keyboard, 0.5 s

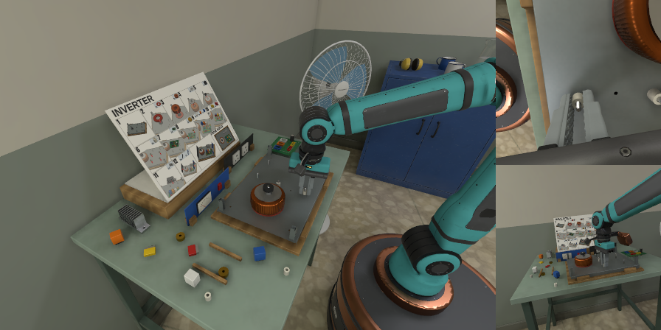R 174 514 586, 0 100 0, -95 0 30, 13. Base. Camera 1385, -1 58 82, 100 1 0

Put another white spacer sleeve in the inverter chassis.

> f2 s1 x4
